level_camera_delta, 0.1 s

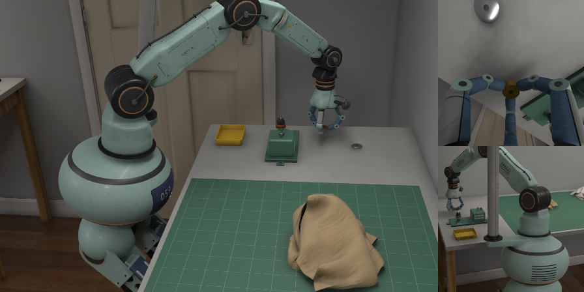R 304 737 1596, 0 100 0, -99 0 -11, 22, tips 0 -19 131, 16 10 132, -17 8 132. Base. Camera 1549, -2 44 90, 100 5 0

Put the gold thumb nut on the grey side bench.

R500526500500500499485t500503498i493496496m507498496
